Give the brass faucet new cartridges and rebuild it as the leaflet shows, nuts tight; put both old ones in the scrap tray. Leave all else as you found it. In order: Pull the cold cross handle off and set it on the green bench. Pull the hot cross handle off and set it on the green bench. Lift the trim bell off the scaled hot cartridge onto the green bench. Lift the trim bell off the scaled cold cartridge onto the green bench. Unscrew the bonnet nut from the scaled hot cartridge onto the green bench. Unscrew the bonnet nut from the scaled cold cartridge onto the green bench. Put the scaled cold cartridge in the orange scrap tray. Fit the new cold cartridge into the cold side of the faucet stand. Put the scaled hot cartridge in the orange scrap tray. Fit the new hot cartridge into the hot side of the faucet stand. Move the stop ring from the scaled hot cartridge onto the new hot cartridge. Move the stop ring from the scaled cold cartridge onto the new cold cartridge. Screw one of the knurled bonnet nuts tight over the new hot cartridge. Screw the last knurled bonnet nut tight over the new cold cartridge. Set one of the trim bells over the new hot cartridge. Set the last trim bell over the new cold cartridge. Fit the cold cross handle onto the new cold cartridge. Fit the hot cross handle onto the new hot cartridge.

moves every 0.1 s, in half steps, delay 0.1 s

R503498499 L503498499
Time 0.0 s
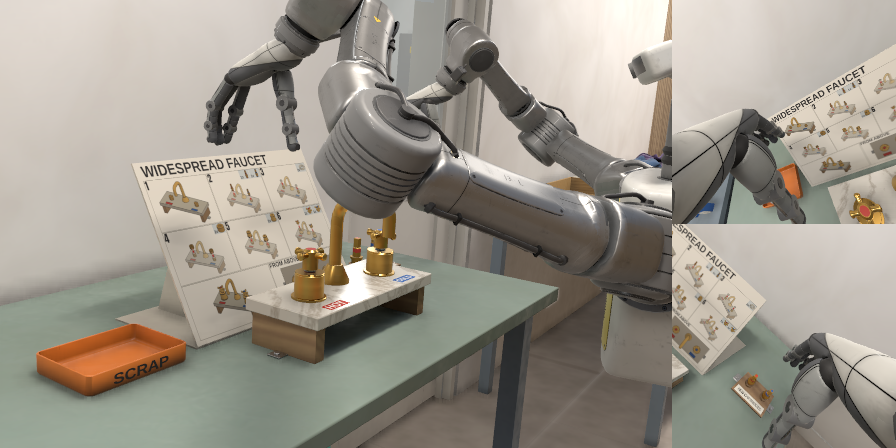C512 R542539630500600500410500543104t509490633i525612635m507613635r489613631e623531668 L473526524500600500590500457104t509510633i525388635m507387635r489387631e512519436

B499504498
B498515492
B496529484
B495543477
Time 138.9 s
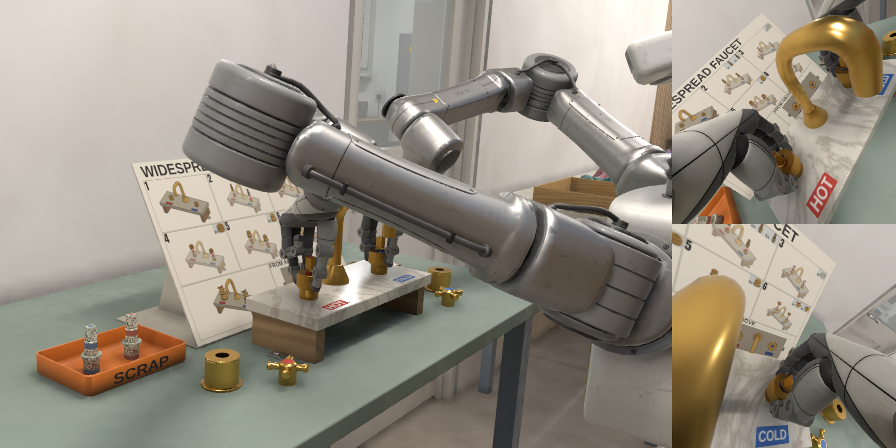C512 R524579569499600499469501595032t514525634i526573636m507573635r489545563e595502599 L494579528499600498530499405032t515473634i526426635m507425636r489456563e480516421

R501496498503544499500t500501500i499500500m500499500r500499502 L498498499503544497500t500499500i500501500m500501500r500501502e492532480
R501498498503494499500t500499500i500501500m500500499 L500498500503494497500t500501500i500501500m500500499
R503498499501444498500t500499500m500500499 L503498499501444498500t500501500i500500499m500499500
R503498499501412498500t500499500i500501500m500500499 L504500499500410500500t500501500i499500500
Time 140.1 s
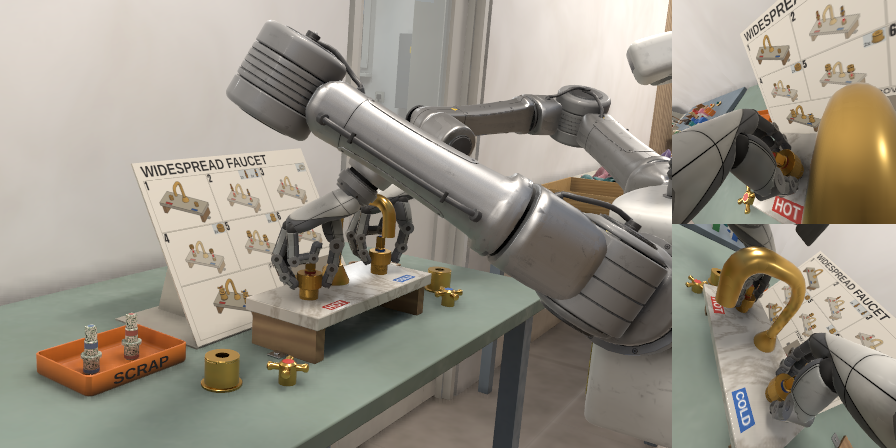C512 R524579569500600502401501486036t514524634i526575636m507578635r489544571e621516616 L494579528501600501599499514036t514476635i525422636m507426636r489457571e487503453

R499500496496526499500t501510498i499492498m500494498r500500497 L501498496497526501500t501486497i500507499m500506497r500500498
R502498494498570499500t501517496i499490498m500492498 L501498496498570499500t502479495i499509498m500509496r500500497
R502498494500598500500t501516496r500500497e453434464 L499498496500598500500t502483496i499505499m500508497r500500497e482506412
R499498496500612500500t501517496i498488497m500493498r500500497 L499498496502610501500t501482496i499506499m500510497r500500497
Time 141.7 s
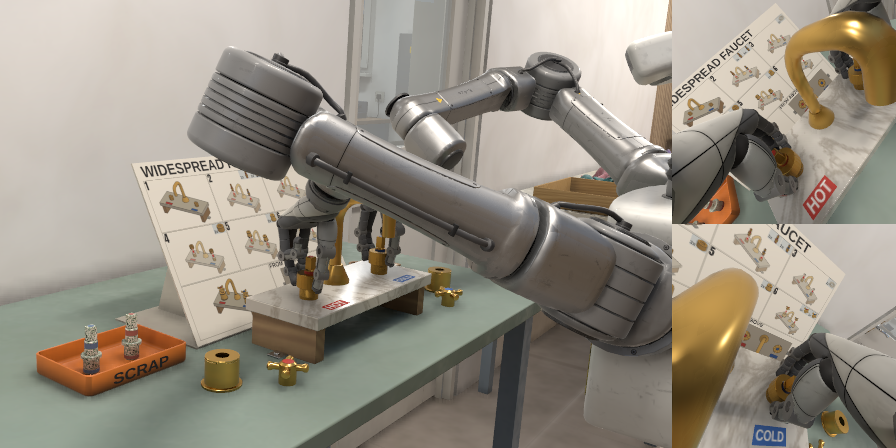C512 R524579569501600501427500569038t514523634i526576636m507577635r489544565e606503606 L494579528501600501572500431038t514476634i525422635m507423636r489457565e483507430

R504500501498384499500t500503500i500497500m500501500r500500506 L501498503497382501500t501497499i500501500m500503499r500500506e522464627
R504500501497388501500t501507500i500494500m500501501 L502498501497388503500t501493500i500504500m500506499
R502498501497394501500i500494500m500502501r500500505 L503498499497392503500t501494500i500504500
R499496502497422503500t500502499i499498499m501500500 L503498499497420501500t500500499i500504500m500505500
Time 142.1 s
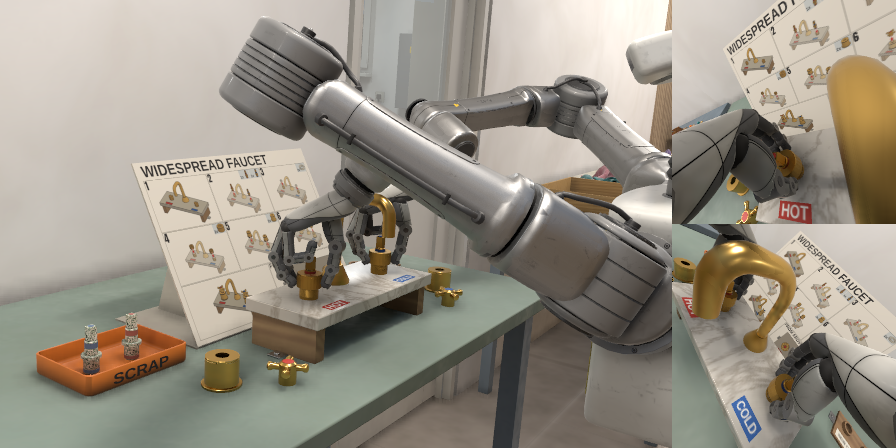C512 R524579569501600502400501505035t514525635i526574636m507578635r489543570e619511614 L494579528501600501600499494036t514476635i525423635m507426635r489457570e486502447

R497498501497462503500t501508498i499494498m500496499r500500499 L500500500497460501500t500500499i500504500m500499500r500500501
Rt501515496i498491497m500493498r500500497 Li500505500
Rt502519496i498490498m499492498r500500497 Li500499500m500501499
Rt502519496m500495499r500500497 Lt501492499i500502499m500505499r500500499
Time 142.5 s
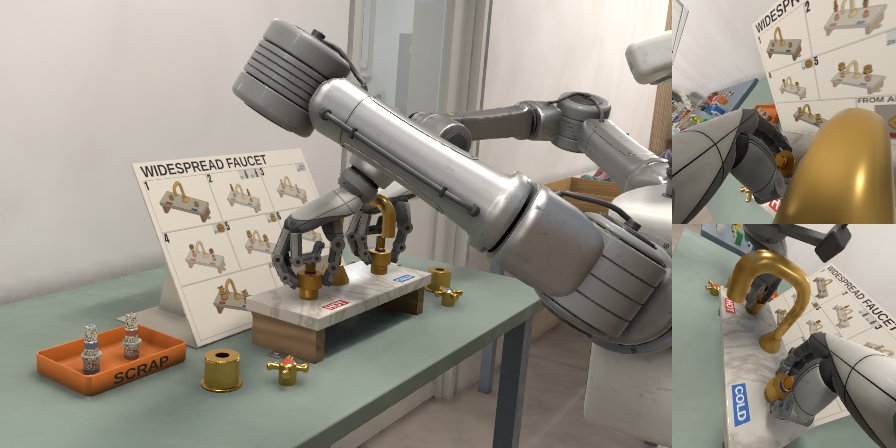C512 R524579569500600501402500480032t514525634i526574636m507574634r489543569e623519617 L494579528500600500598500520036t514477634i526426636m507425635r489457571e488502457

Rt501513497i499492498m500499499r500500497 Lt501488498i499505498m500507498r500500497
Rt501513497i499491498m500498499r500500497 Lt501488498i499506499
Rt501512497r500500497 L503500497t501488498i499506499m499507498r500500497
Rt501513497i499492498m500498500r500501497 Lt501488498r500500497
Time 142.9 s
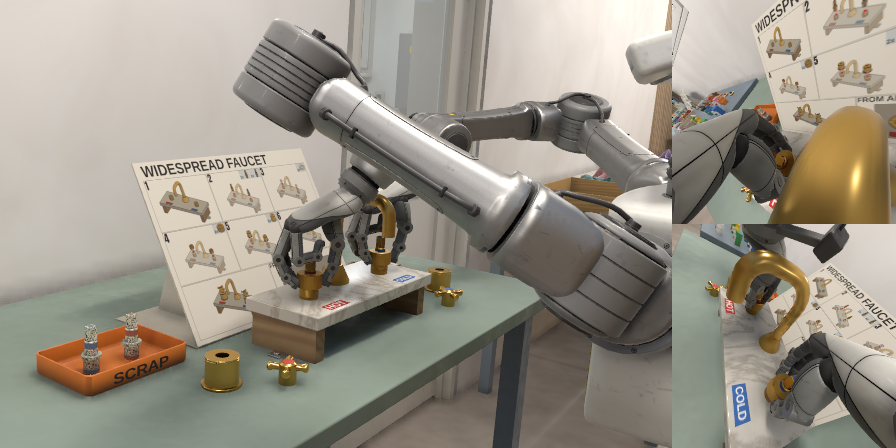C512 R524579570500600500402500480033t514525634i526574636m507575634r489543565e623519617 L494579528500600500598500520033t514475634i526427635m507426635r489457569e488502457

R501498498t501513497r500501497 Lt501488498r500500497
Rt501513498 L501500496t501487497i499507498m500508497r500500497
Rt500513497r500501498 Lt501485497i499508498m500509497r500499497
R501498498500510500500t500513497 L501500496500508500500t501484496i499509498m500510497r500499497
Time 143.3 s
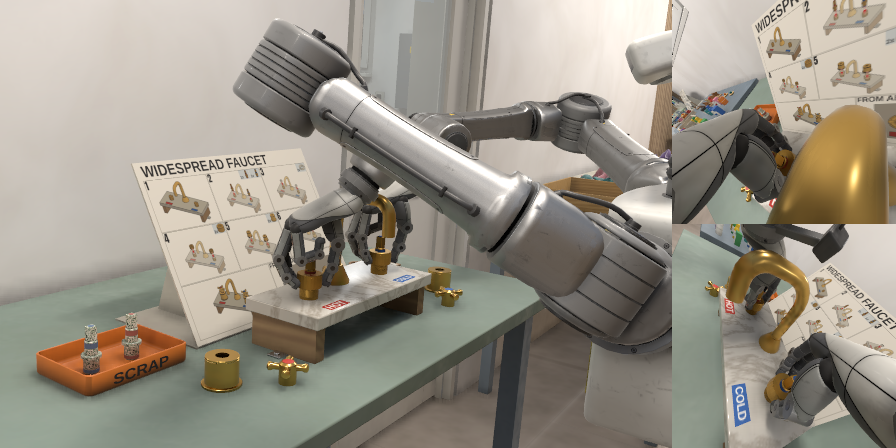C512 R524579570500600500402500480033t514525634i526574636m507574634r489545562e623519617 L494579528500600500598500520032t514475634i526427635m507426635r489456564e488502457

R501498496501544498500t500513497r500501499e485460482 L501500496500544500500t501484496r500499497
R502500494501580498500t500513497i499491498m500498499r500502499 L501500496500580500500t501485496m500509497r500499498
R500498494500602500500t500513497 L500500494501604498500t501485496e478512400
R499498496502612501500t500515497i498490498m500497499 L499500496501612498500t500485497r500498499
